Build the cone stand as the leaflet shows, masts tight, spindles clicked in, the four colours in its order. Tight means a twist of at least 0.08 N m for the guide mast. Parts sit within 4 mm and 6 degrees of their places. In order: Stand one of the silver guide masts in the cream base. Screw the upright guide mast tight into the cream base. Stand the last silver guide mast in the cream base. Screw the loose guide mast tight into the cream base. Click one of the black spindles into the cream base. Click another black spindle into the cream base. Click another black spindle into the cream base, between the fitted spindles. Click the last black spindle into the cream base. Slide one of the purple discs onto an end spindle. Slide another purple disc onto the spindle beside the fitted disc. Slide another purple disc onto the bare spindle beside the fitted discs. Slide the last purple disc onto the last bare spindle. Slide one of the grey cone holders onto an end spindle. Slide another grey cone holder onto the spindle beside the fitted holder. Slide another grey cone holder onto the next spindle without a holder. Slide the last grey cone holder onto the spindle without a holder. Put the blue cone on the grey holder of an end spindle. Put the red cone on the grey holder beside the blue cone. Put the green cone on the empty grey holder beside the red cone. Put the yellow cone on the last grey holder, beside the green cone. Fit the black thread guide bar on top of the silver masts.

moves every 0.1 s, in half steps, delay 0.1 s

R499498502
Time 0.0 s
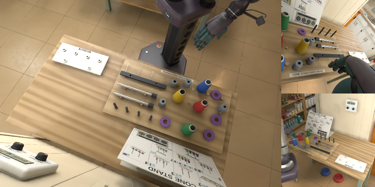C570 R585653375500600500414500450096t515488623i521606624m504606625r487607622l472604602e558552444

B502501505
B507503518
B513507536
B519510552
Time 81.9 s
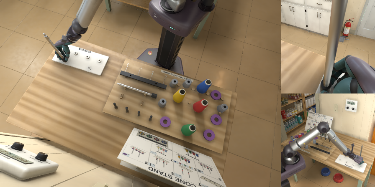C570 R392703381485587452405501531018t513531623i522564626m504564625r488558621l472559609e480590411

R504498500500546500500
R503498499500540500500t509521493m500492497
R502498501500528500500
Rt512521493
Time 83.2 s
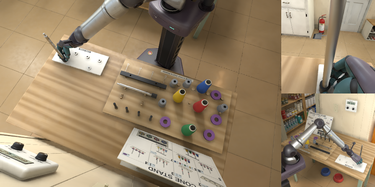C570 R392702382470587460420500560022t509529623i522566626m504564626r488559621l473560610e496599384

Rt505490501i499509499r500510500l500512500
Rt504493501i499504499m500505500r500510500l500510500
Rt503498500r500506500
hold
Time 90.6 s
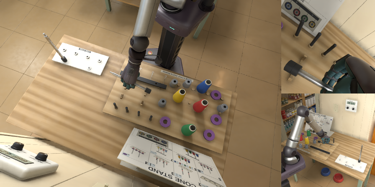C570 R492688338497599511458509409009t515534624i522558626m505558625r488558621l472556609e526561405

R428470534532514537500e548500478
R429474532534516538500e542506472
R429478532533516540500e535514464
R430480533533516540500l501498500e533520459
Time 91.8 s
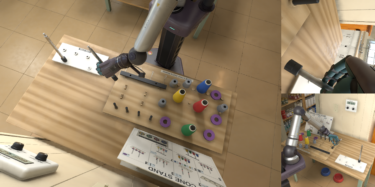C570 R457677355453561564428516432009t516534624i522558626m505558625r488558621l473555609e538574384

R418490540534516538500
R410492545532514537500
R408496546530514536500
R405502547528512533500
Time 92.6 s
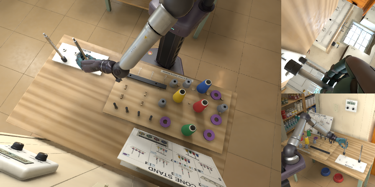C570 R431677367450521584415507447009t516534624i522558626m505558625r488558621l473555609e533597368

R494506506
hold
hold
hold
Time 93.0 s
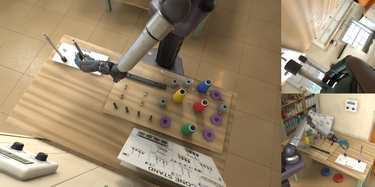C570 R430678368450519584415506448009t516534624i522558626m505558625r488558621l473555609e532598367

Rt499515495l499499500
hold
R498498504
hold
hold
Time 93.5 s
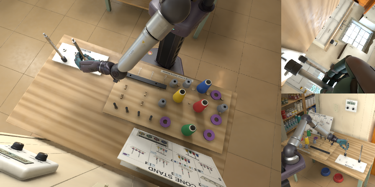C570 R430678368450519584415506448009t515534624i522558626m505558625r488558621l472554610e532598368

R498500504501500503500
R497502501503500504500
R497506501503500506500
R496504500503500506500
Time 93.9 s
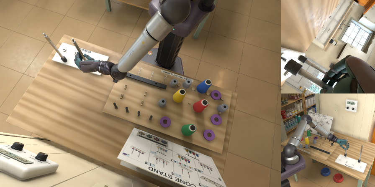C570 R429678368449517584415505448009t515534624i522558626m505558625r488558621l472554610e532600367

R497504501e494514494
Re494506499
hold
hold
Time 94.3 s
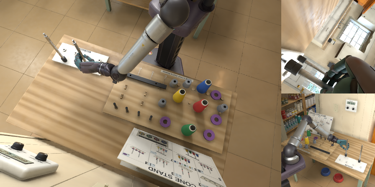C570 R429679367449516585415504448009t515534624i522558626m505558625r488558621l472554610e532601366

Rr500500501l501499499
hold
R501500503502500501500r500499500
R501502503r500497499l501499500
R501504503
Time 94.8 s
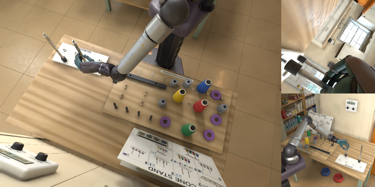C570 R429679367449515585415504448009t515534624i522558626m505558625r488558622l473554609e532602366

R501508503501500503500
R501512503
R501514503
R501514503
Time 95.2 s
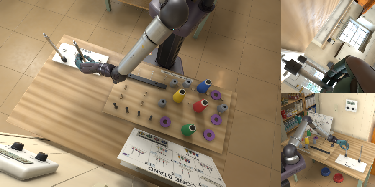C570 R429681367449514585415504448009t515534624i522558626m505558625r487557622l473554609e532603365

R501512503
R501510503
Rt499516495l499500500
hold
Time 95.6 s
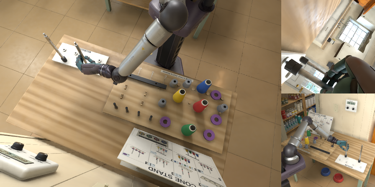C570 R429683367449514585415503448009t515534624i522558626m505558625r487558622l473554609e531605365

R501498503
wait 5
Rt500511497i499492498r500498499
R501498503500502500500t500503499i500498499m500499499r500499500
Rt500499500i500501500m500501500r500501500l500501500
R501496503500500500500t500497500i500503500m500504500r500504500l500503500
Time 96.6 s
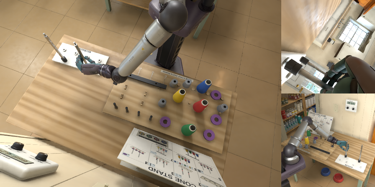C570 R429683367449514585414504448011t515533624i522559626m505559625r487558622l473554609e531605365

R502486505495498502500t500495500i500506500m500506500r500505499l500506500
R503468506490494502500t500489500i500513499m500511500r500510499l500516500
R503438506483492498500t500492500i499510499m500508500r500510500
R502412505480488491500i499505500l500511500
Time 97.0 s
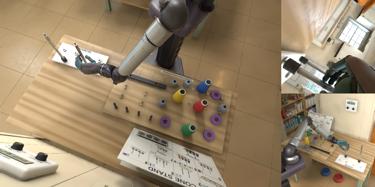C570 R429680368448516584415502447028t515525625i522569625m504568625r487566621l473566610e533601366

R502394505474484484500
R501392507470480480500i500499500
R502406508466476475500
R502426508465474472500
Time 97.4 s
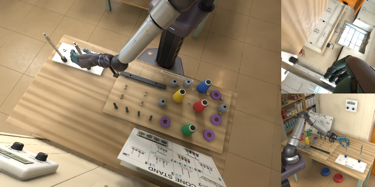C570 R429665367443531576420500440033t515523624i521570625m504570625r487571622l473573610e537581378

R502444510466472471500
R502456510468472470500
R502464510469472468500
R502470510470472466500
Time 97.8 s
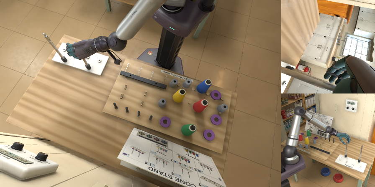C570 R430657368439553559430500428033t515523624i521570625m504570625r487571622l473573610e537567393

R500476509471472464500
R497480510473474465500
R497486510476476469500
R496490507479478471500
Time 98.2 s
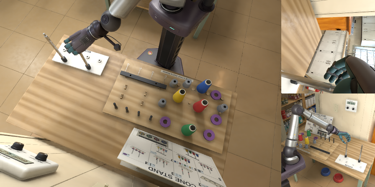C570 R430655368443570543441502420033t515523624i521570625m504570625r487571622l473573610e534560404

R496492507482478475500t500502500r500499500l500499500
R497492505484480475500t500501500i500499500
R496492507485482476500e430492603
R497494505485482476500t500502500i500498500m500498500r500498500l500498500e432500600
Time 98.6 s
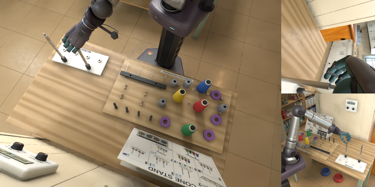C570 R429654368452583528452501412031t515524624i521570625m504570625r487570622l473572610e521556423

R497494505486482475500t500504499m500499500
R497496505487480473500t500501500m500498500e423516602
R497496505486478470500t500503500i500499500m499500500r500498500l500498500
R497496505485474465500t500499500i499500500
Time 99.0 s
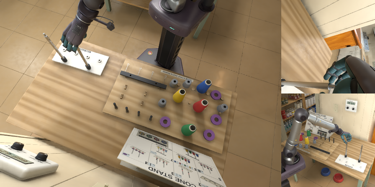C570 R429654369462591518461501408028t515526624i521568625m504568625r487568622l473570610e509557439

R495494504484472462500t500504499i500498500m500499500r500497500l500497500
R494494506486472459500t500499500i500499500
R493494505488472459500t500504500i500498500r500498500l500498500
R494496506489474460500t500499500i500499500m500499500
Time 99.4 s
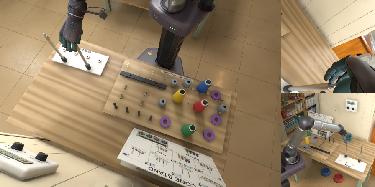C570 R429654369479598507474501403025t515528624i521567625m504568625r487565622l473567610e495566454

R495498504491478466500t500503500i500498500r500497500l500497500
R498498504493482474500t499503500i500496500m500496500r500495500l500494500
R499498502496488482500i500496500m500496500r500495500
Rt500503500i500495500m500495500r500495500l500494500
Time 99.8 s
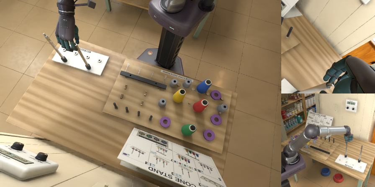C570 R429654369497600501487500401019t515531624i521564625m504565625r487561622l473563610e486575459

Rt500503500i500495500m500495500r500495500l500494500
Ri500495500m500495500r500495500l500494500
Rt500503500i500500499m500495500r500495500l500494499
Rt500503500i500501499m500495500r500495500
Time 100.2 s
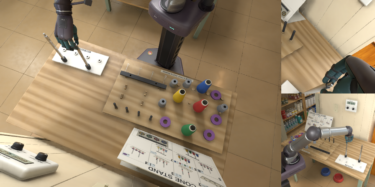C570 R429654369500600500488500401011t515534624i521559626m504559625r487555622l473556610e485576459

Rt500499500i500501500m500495500l500498500
Rt500499500i500501500m499500500r501500500l500501500
R502500501t500504499i500498500m500500499r500502500l500503500
Rt500506499i500498499m500500499
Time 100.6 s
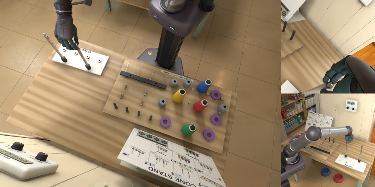C570 R429654369500600500488500401010t515534624i521561625m504556625r488552622l473554609e485576459

R504500502
R504500500i500497499m500498499
Rt501506498
Ri500496499
Rt501507498
Rm500497499l500499500
hold
R504500500500502500500t501507498i499496499
R504500500500534500500t501508498
R504502500501576498500
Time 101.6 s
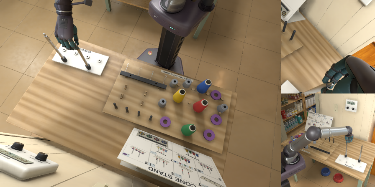C570 R429654369500600500487500401007t515536624i521559625m503556625r487553622l473555609e486575459

R504500500500604500500t502510497i500495499m501497499
R504500500500610500500
R502500501499606502500
R502500501499600502500
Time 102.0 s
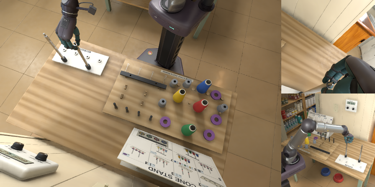C570 R429654369501600501440501420006t514537624i521559625m504556625r487554622l473555609e502561444

R502498501499596502500
R502498501499594502500
R502498501501596503500
R502498501501608503500
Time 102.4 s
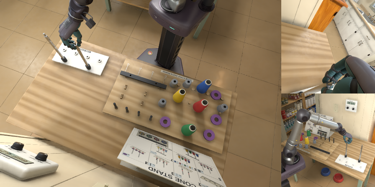C570 R429654369502600500408502460006t515537624i521559625m504556625r487554622l473555609e515557425

R501498503501620503500
R501498503501632503500
R501498503503642504500i499494498m500496499r500499500
R501498503504648502500e477570389
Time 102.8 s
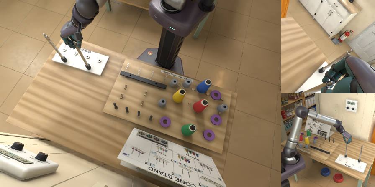C570 R429654368502600499403502523006t515537624i521560625m504556625r487553622l473555609e521561408

R501498503504650502500
R502498505502650501500
R503498504503642499500t501508498i500495499m500498499
R504498505503604499500t500503500i500499500m500499500
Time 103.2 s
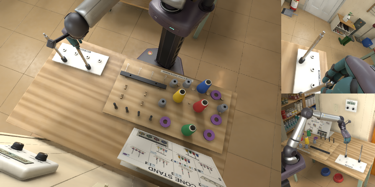C570 R429654368500600499450501587006t516537624i521559625m504555625r487553622l473555609e513575392

R503498504503552499500t500499500i500501500m500502500r500501500l500501500
R503498506501478498500t500497500i500504500m500504500r500504500l500504500
R502500505500418500500t500497499i500504500m500505500r500505500l500505500
R501498503500378500500i500502500
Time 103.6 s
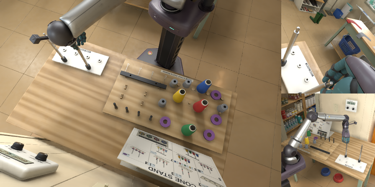C570 R429654369500600500473500596012t515533625i522562626m504557625r487555622l473557609e512577391

R502498501500360500500i500499500
R503498499500352500500
R502500501500350500500m500503500r500503500l500503500e527426612
R504500502499354502500r500505500l500505500
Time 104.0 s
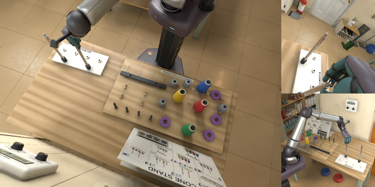C570 R429654369501600500415501553014t515532624i522562626m504560625r487558622l473560609e520563404

R504498500499360502500t500499501
R503496499499372502500
R502496501498386504500
R499496502498396504500i499500499
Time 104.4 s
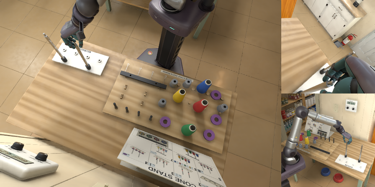C570 R430655369502600501402502481017t515531625i522563626m504562625r487562622l473565609e517557422

R499496502496402503500
R499494502497404501500
R497492501497404501500i500499500
R499492502497396501500t500506500i500497501m500495500r500494500l500496500e391562633
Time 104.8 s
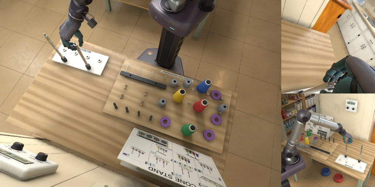C570 R430655369501600502425502434017t515531625i521563625m504562625r487563622l473565609e505560440

R497492501496380500500e376592631
R498490504494386499500t500506500i500495500m500495500r500494500l500496500
R497490505493420501500t500506500i500493500m500501500r500494500l500496500
Rt499501499r500494500l500496500
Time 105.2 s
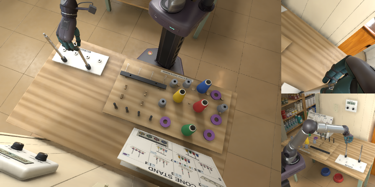C570 R430655368500600502476502403008t516536625i521558626m504559626r487556622l473561609e488572456

Rt499504498i500498499m500497499r500496500l500494500
R500496500498516499500t499508497i500496498
R500498500500562500500t500513496i500494497m501495499
R500498500500596500500t500514495i499493497
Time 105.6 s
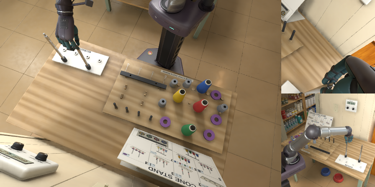C570 R429654369500600500482500402006t516537625i521557626m503558626r487551622l473554609e489572457

R502498501502608501500
R501496503499604502500t501513496i499494498m500496498
R499496502499598502500
R500496504499594502500
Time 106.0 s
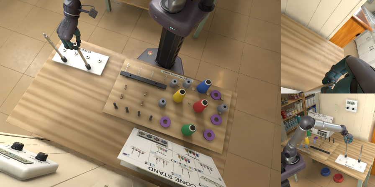C570 R430655368501600501433502426005t516538624i521557625m504559626r487551622l473554609e505560440

R500496504499592502500
R500496504499592502500
R499496506501602503500
R497494505501614503500e549518390
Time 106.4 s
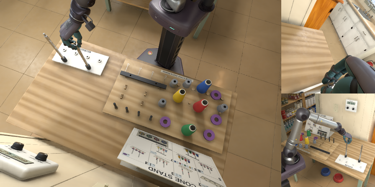C570 R430655368502600500406501467005t516539624i521558626m504559626r487551622l473554609e517557422

R497494505501628503500
R499496506501640503500t501510497i499492497m500494498
R499496506501646503500
R500496504504648502500
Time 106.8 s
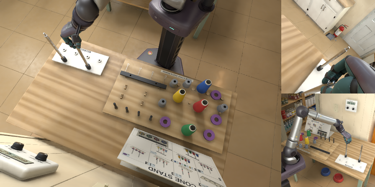C570 R429654368501600499406501535005t516538625i521557626m504559626r487551622l473554609e521563404

R501498503502650501500
R503498504503648499500m501496498
R505498503501620498500t500506498i500497499m500498499
R507498504501574498500t500499500i500501500m499500500
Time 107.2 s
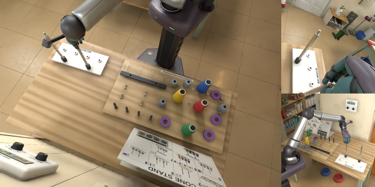C570 R428654368499600499461500592005t516538625i521557626m504558626r487551622l473554609e512578390

R507498504501506498500t500497500i500502500m500502500r500503500l500503500
R506498506501440498500t500496500i500504500m500505500r500505500l500505500
R504498505501390498500t498495499i500505500r500511500l500508500e557420555
R503498504500364500500t498496499m500502500l500507500
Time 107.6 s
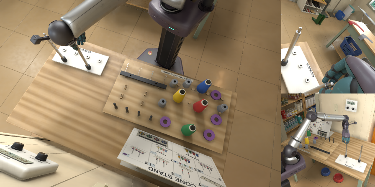C570 R429654369500600500465500594014t517533625i521561626m503562626r487555622l473558609e514575391

R502498501500352500500t498498499i500501499l500506500
R503500499500348500500t499500500i500499500m501500500
R505500498500350500500i500499500
R507500499499356502500t500501500
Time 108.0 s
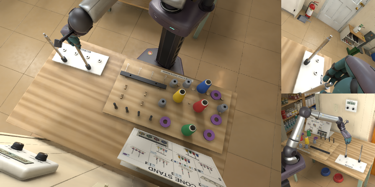C570 R429654369501600500410501543018t515530624i521563625m504563626r487563622l473565609e521562406

R506498501499366502500
R506496501498380504500
R504496502498392504500
R502494501498400504500
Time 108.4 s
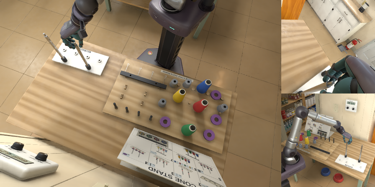C570 R429655369502600501403502474017t515531624i521563626m504563626r487563622l473565609e516557423

R502494501498402504500
R502494501496402503500
R502494501496400503500t500504500i500495500m500494499r500494500l499496500e401548631
R500492500495388502500i500494500
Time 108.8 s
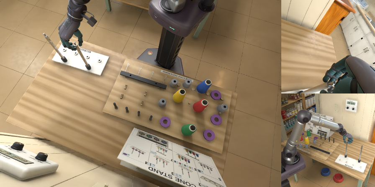C570 R429655369501600502429502429017t515531624i521562626m504563626r487563622l473565609e503560442

R500490500495376502500t500504500i500494500m500494500r500494500l500495500
R501488503495398502500t500504500i500499499m500501500r500494499l500495500
Rt499500500i500497499m500499500r500495500l500493500
R503492504496472503500t500504499i500495499m500498499
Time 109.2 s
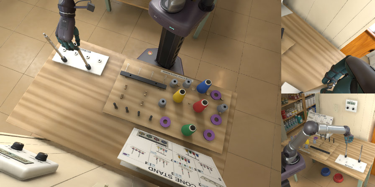C570 R429655369501600501480501402009t516535625i521559626m504558626r487554622l472558609e488573456

Rt500508497i499492498m500497499
Ri499493498
Ri499493498m500497499r500498500l500498500
R502496501500520500500t501508498
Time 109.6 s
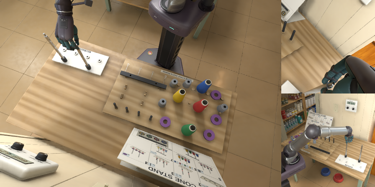C570 R429654369500600500488500401007t515536624i521558626m504557625r487552622l472554609e487574457

R503498499500562500500t501509497i499492497m500496498
R503498499502596501500t501510497i499491497
R504498502502610501500i499492498
R501498503499604502500t502508498i500494498m501497499
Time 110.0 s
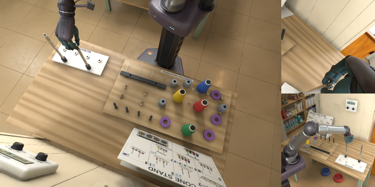C570 R429655368501600501457501410006t514536624i521557626m503557625r487550622l472552609e497564448

R501498503499598502500t502510497i500493497
R501498503499594502500t503511497i499492497
R503496504499592502500
R503496504501592503500
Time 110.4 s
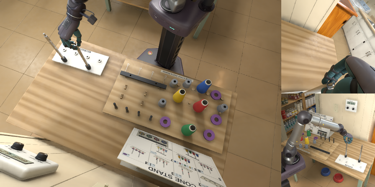C570 R429655368501600500416501445006t514536624i521557626m504557625r487550622l472552609e512557430

R502498505502602501500m500496498e563508389
R500496504502614501500m500495498
R500496504502628501500
R500496504504638502500
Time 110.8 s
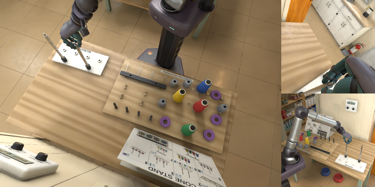C570 R429654368502600499400502498006t515537624i521558626m504557625r487550622l472552609e521559413

R502496505504646502500
R503498504504648502500t502507498i500493498m500497499
R503498504504650502500t502508497i500492497
R504498502502648501500t502509497
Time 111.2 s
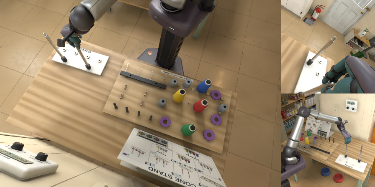C570 R429654368501600499428501570006t515536624i522557626m504556625r487550622l472552609e519570395

R505498503503620499500t501505499i499496499m500499500
R505498503501574498500t500501500i499501500m500501500
R504498505501506498500t500498500i499503500m500503500r500503500l500503500
R504498505501440498500t500496500i500505500m500505500r500505500l500505500e532454528
